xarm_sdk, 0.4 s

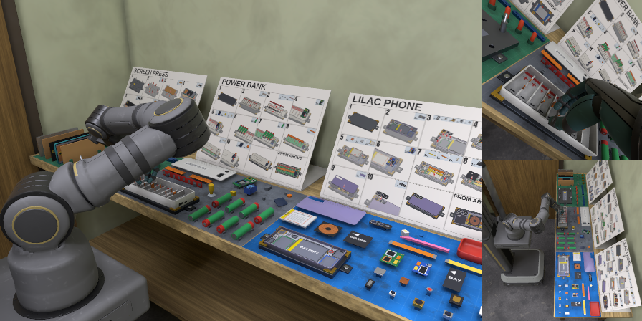R 419 202 57, -2 5 -100, 99 -11 -2, 13, tips 13 26 104, 18 51 105, 3 52 106. Base. Camera -188 -601 494, 74 57 -37, 61 -80 -2
arm.set_servo_cartesian([418.6, 202.2, 57.1, -178.6, -2.7, 83.8])
arm.set_gripper_position(134)
arm.move_thumb(12.9, 26.5, 104.5)
arm.move_index(17.8, 51.5, 105.4)
arm.move_middle(3.2, 52.0, 105.6)
base.move(0.0, 0.0, 0.0)

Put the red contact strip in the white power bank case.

arm.set_servo_cartesian([510.4, 202.0, 62.8, -179.4, -1.2, 87.3])
arm.set_gripper_position(135)
arm.move_thumb(12.8, 25.6, 104.7)
arm.move_index(17.8, 51.3, 105.4)
arm.move_middle(3.2, 52.3, 105.1)
base.move(0.2, -0.1, 0.0)
